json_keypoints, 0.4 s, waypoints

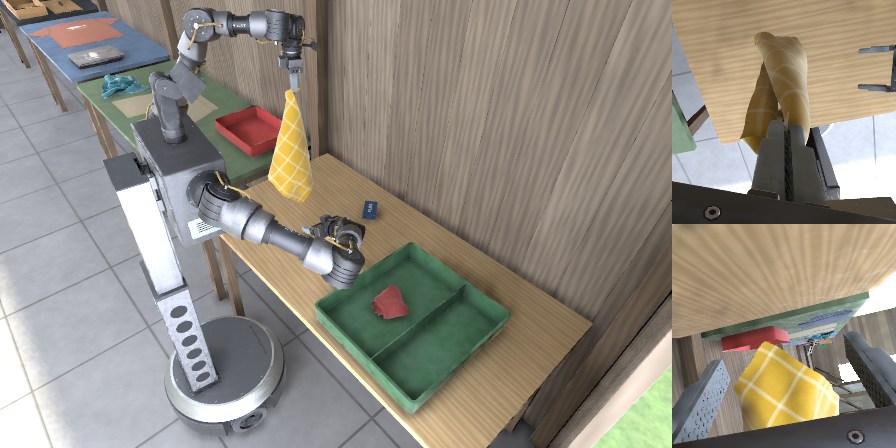R 445 -136 157, -3 88 -47, -100 -4 0, 90. L 499 84 605, 0 0 -100, -30 -95 0, 2. Base. Camera -177 -1219 1252, 41 63 -66, 84 -54 1
{"right": {"points": [449.1, -242.0, 213.5, 500.1, -133.9, 157.3, 389.8, -138.2, 157.2]}, "left": {"points": [498.8, 84.0, 724.6, 495.5, 73.3, 604.6, 502.3, 94.7, 604.6]}, "base": [0.0, 0.0, 0.000]}

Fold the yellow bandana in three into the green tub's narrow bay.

{"right": {"points": [450.8, -240.8, 213.3, 501.7, -132.7, 157.0, 391.4, -137.2, 157.0]}, "left": {"points": [501.5, 85.5, 722.6, 497.9, 75.7, 602.6, 504.2, 95.4, 602.6]}, "base": [-0.1, 0.0, 0.000]}
